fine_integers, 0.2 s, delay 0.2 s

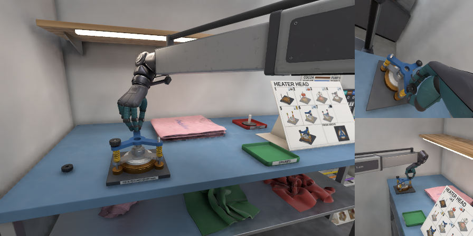R 614 457 116, 0 0 -100, -87 49 0, 21, tips 14 30 121, 23 66 123, 6 66 122, -9 30 74, -17 31 66. Base. Camera 72 425 291, 95 -18 -26, -18 -98 2
61382,45662,11599,15854,-27115,7,2104,1440,2963,12117,2329,6557,12268,647,6576,12228,-861,3029,7435,-1713,3081,6560,0,0,0

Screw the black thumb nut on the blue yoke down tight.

61293,45760,11569,2033,-31354,2,561,1672,4567,11555,2230,5769,12057,535,5679,11924,-849,2864,6815,-1642,2981,5860,-7,0,1
